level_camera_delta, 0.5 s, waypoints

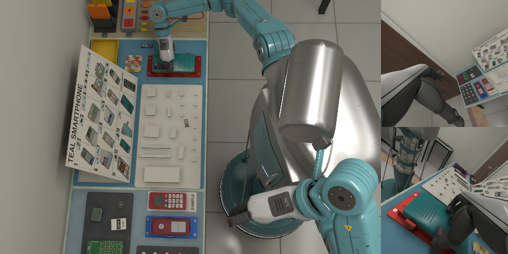R -121 1442 748, 12 99 0, -4 0 -100, 26, tips 17 18 106, 16 75 107, 6 44 74. L 111 813 99, 0 100 0, 97 0 24, 96, tips 15 12 123, 21 -106 124, 4 -106 125. Base. Camera 2296, -3 95 32, 100 4 0

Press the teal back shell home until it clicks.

R501516500500499500500t500500501i500500500m500500500 L500500500500500500500 B500500500
